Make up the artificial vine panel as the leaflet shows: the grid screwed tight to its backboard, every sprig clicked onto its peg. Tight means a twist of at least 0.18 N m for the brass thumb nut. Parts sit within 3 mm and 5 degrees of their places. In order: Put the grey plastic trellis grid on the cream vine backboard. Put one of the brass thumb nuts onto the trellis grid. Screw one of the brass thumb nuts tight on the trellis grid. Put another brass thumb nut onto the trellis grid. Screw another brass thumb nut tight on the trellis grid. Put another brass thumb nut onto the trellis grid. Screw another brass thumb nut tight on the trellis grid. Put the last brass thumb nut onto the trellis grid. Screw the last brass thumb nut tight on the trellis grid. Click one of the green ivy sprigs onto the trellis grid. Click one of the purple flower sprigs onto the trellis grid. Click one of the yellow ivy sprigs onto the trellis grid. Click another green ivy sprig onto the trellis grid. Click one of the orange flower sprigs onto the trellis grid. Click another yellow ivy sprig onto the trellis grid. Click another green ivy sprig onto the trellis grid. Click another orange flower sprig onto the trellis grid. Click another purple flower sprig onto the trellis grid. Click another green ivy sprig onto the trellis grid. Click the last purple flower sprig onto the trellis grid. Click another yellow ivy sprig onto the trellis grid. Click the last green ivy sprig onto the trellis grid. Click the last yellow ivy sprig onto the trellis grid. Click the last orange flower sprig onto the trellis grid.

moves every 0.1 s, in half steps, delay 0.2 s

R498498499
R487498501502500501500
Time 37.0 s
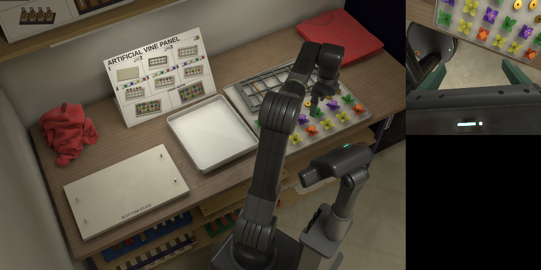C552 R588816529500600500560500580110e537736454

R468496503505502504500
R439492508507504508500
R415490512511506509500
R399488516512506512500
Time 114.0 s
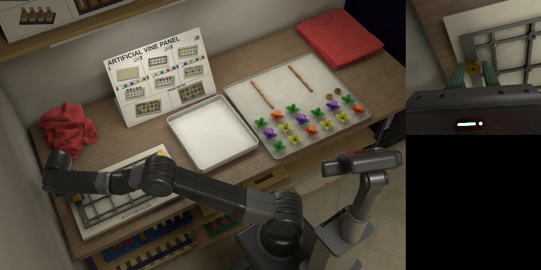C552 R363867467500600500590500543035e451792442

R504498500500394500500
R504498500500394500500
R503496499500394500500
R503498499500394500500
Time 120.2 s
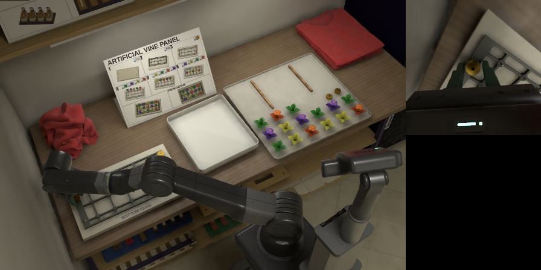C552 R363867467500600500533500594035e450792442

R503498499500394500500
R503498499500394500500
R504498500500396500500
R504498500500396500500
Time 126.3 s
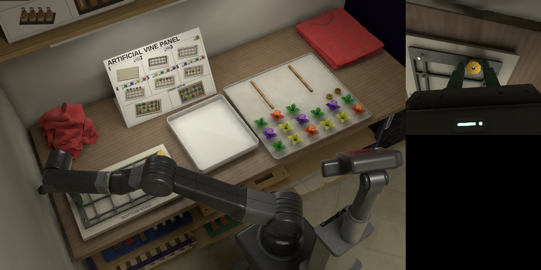C552 R363867467500600500425500567035e451792442

R503496499500394500500
R503498499500394500500
R502498501500394500500
R502498501500394500500
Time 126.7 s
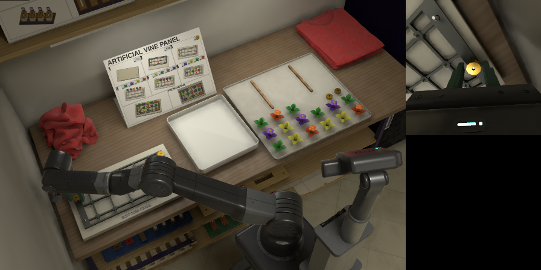C552 R363867467501600500400501495035e450792442

R503498499500402500500
R504498500499438502500
R503496499499476502500
hold
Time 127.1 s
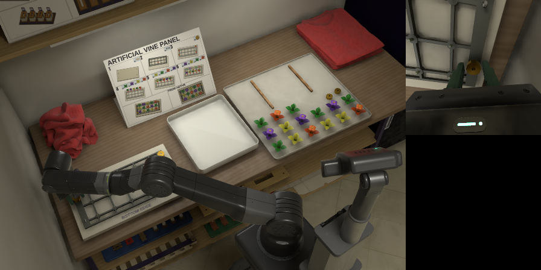C552 R363867467501600500429501430035e450792442

R503498499500500500485
hold
hold
hold
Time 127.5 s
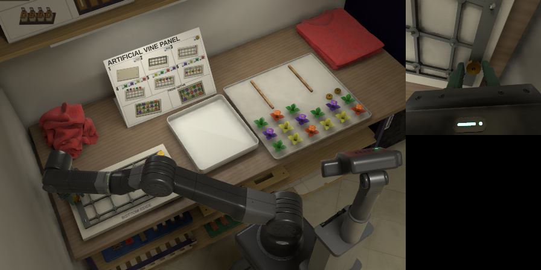C552 R363867467500600500432500426035e451792442

hold
hold
R504498500500502500492
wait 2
R504498500500542500500
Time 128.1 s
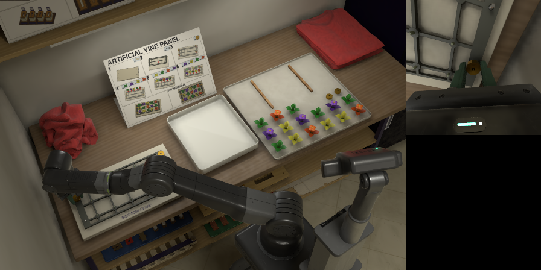C552 R363867467500600500432500427027e451791442

R504498500500586500500
R504498500500606500500
R504498502500608500500
R504498502500608500500
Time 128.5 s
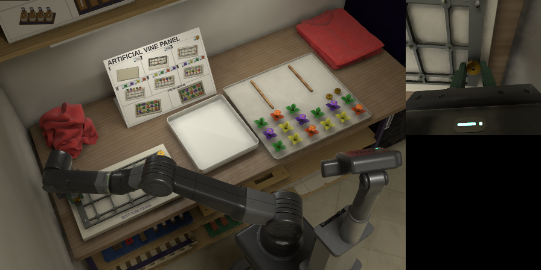C552 R363867467500600500413500450027e451791442

R504498502500606500500
R504498500500606500500
R504498500500608500500
R504498500500608500500
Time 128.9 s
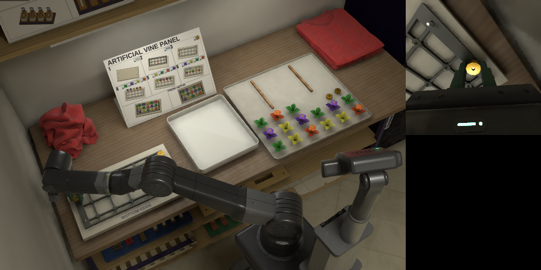C552 R363867467500600500403500526027e451792442

R504498500500608500500
R504498500500608500500
R504498500500608500500
R504498500500606500500
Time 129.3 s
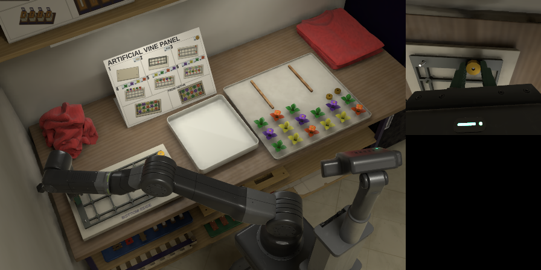C552 R363867467500600500450500587027e451792442

R504498500500606500500
R504498500500608500500
R504498500500608500500
R504498500500608500500
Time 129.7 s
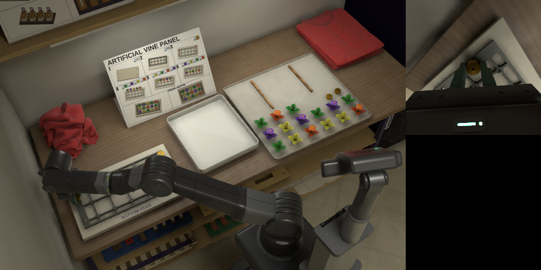C552 R363867467500600500526500597027e451792442

R504498500500608500500
R504498500500606500500
R504498500500600500514
R504498500500564500508
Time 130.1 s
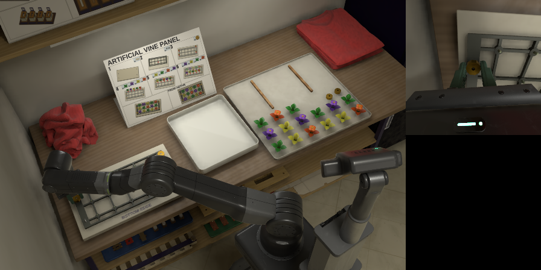C552 R363867467500600500587500549027e451792442

R504498500500524500500
hold
hold
hold
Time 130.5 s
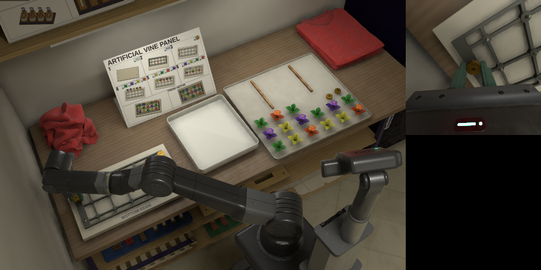C552 R363867467500600500600500504030e451792442

R501498498500494500500
R503498499500458500500
R503498499500418500500
R503496499500398500500
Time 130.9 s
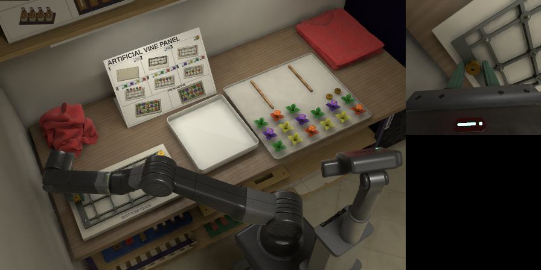C552 R363867467500600500600500506035e450792442

R503496499500394500500
R503498499500394500500
R503498499500394500500
R503498499500394500500
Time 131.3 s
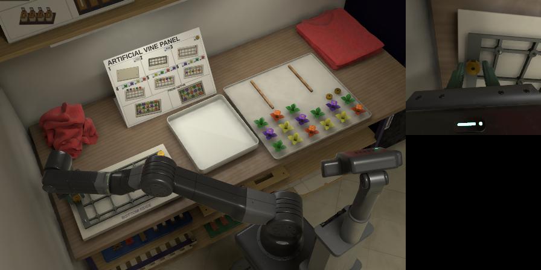C552 R363867467500600500574500567035e451792442

R503498499500394500500
R502498501500394500500
R502498501500394500500
R504496500500394500500
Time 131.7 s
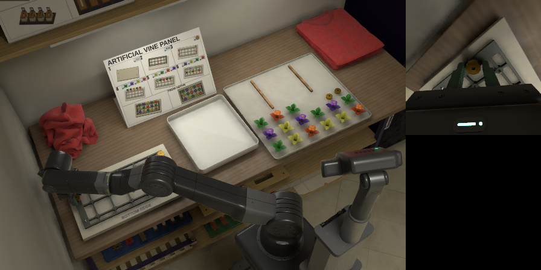C552 R363867467500600500504500600035e451792442

R504496500500394500500
R503496499500394500500
R503500499500394500500
R503498499500394500500
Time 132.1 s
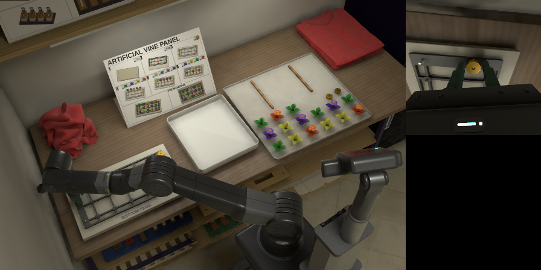C552 R363867467500600500432500574035e451792442

R503498499500394500500
R503498499500394500500
R503498499500394500500
R502496501500396500500
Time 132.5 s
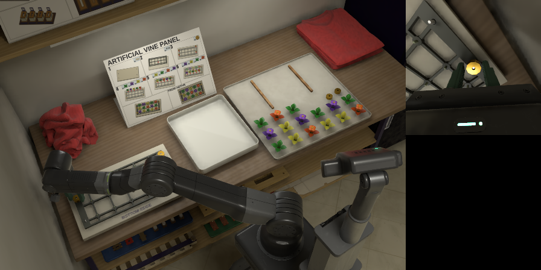C552 R363867467500600500400500504035e450792442

R502496501500402500500
R503498499500438500500
R503498499499476502500
hold
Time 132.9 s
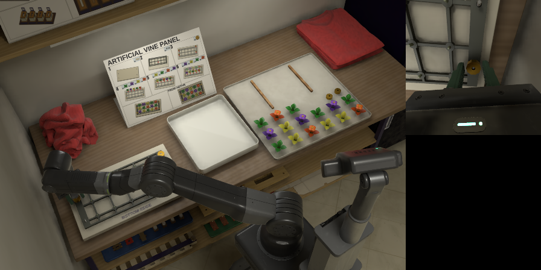C552 R363867467501600500425501434035e450792442

R504496500500502500485
hold
R503498499500500500500
hold
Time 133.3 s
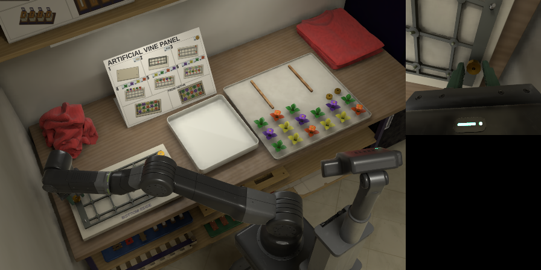C552 R363867467500600500432500427035e451792442

hold
hold
R502498501500500500492
hold
hold
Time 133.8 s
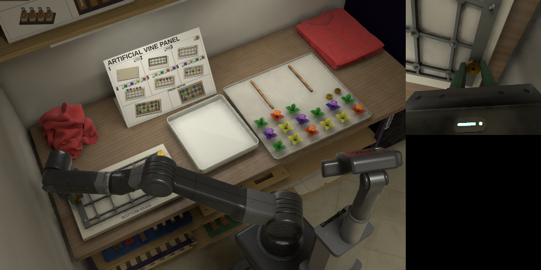C552 R363867467500600500432500426027e451792442

R502498501500544500500
R502498501500588500500
R502498501502606501500
R504498502502606501500
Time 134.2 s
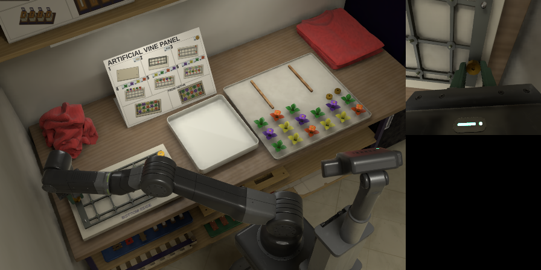C552 R363867467501600500418500443027e450792442

R504498502502606501500
R504498502500608500500
R504498502500608500500
R504498502500606500500
